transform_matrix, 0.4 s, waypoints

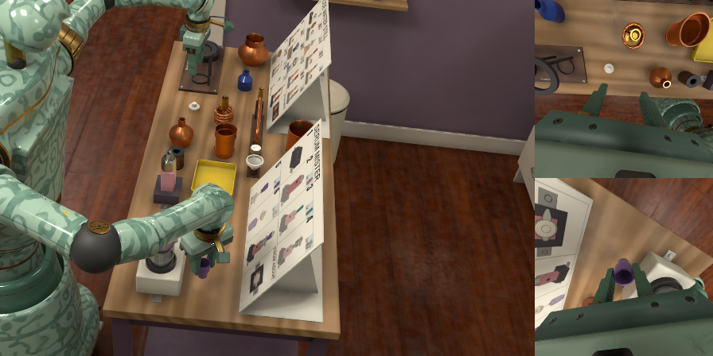R 543 -120 838, -5 6 -100, -69 -72 -1, 31. L 386 507 951, 0 0 -100, -9 -100 0, 56. Base. Camera 700 -1177 2066, -3 75 -66, 98 14 11
right matrix: 0.718 -0.694 -0.051 0.543 -0.692 -0.720 0.062 -0.120 -0.080 -0.009 -0.997 0.838; gripper: 0.031
left matrix: 0.996 -0.090 0.004 0.386 -0.090 -0.996 0.005 0.507 0.004 -0.005 -1.000 0.951; gripper: 0.056
base: 0.000 0.000 0.000

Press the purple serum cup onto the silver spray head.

right matrix: 0.691 -0.721 -0.052 0.508 -0.718 -0.693 0.068 -0.032 -0.085 -0.010 -0.996 0.883; gripper: 0.021
left matrix: 0.996 -0.090 0.004 0.386 -0.090 -0.996 0.004 0.507 0.004 -0.004 -1.000 0.951
